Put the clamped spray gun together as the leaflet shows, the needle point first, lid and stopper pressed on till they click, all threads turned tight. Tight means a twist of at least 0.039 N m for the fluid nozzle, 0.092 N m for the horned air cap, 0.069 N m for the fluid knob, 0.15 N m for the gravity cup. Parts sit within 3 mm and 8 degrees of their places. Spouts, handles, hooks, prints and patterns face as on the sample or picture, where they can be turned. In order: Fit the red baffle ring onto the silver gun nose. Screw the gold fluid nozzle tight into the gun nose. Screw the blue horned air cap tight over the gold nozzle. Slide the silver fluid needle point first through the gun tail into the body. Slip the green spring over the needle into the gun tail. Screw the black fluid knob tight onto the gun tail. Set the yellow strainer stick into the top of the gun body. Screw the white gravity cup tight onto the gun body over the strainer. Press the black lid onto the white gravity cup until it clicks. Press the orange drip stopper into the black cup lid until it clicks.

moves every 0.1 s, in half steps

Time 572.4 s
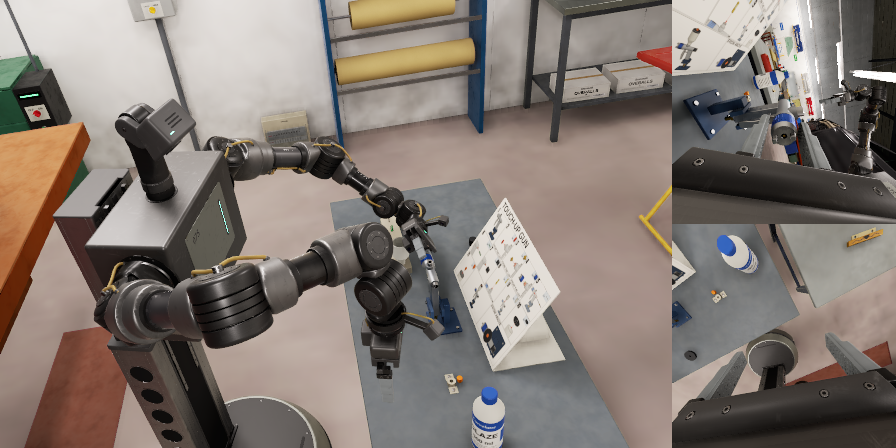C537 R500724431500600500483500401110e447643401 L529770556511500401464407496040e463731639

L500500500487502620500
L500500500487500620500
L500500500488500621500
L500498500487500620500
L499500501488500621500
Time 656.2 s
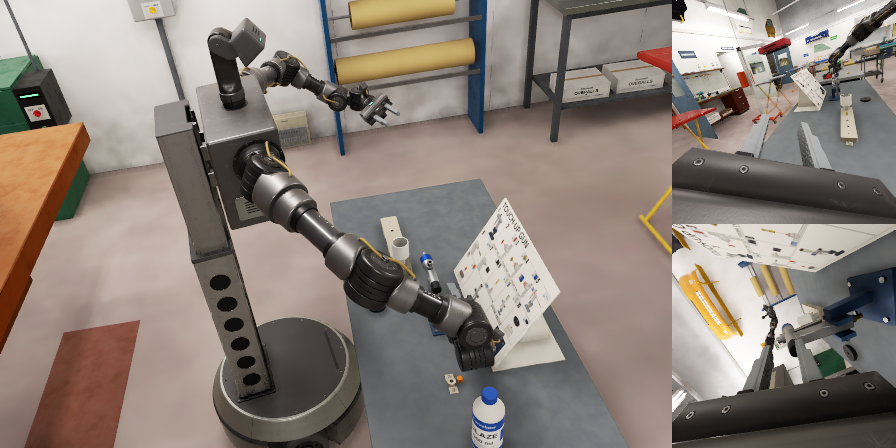C537 R540766524489512599485598486033e495710482 L519748720552499415425547454040e425710766

R546478508474496470500
R542480515474494470500
R538480522473492471500
R534482531473492471500
R533484538473490471500
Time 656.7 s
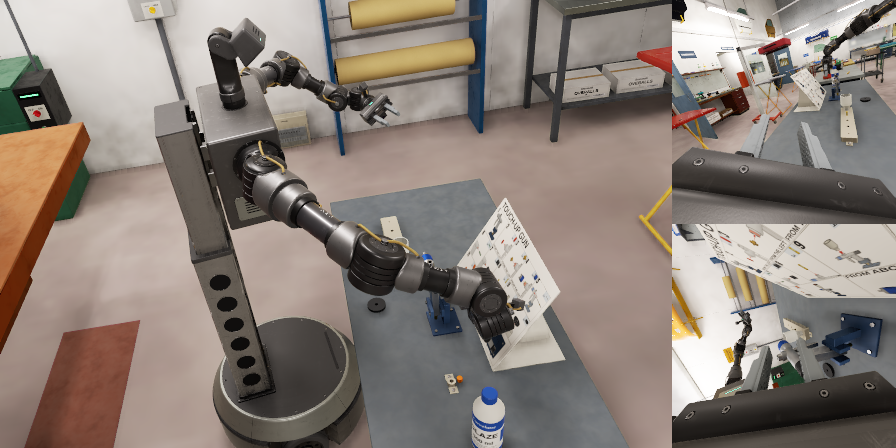C537 R550761529490537592510593464035e497700481 L519748720552499415425547454040e425710766

R527486546473488471500
R521488554471488472500
R511492561472488474500
R504492568472486474500
R496496572471484475500
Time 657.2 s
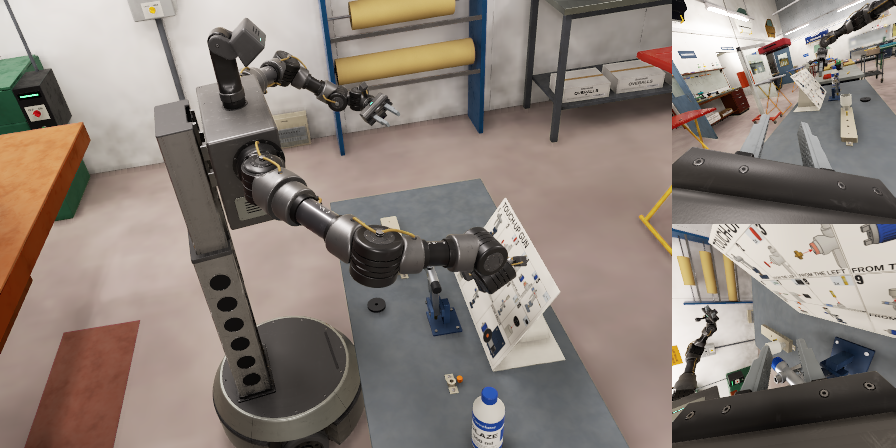C537 R555759542492560580535577446035e497695481 L519748720552499415425547454040e425710766

R491498578471482475500
R482502583471480478500
R475504587472480479500
R466506590472480479500
R459508591472480479500
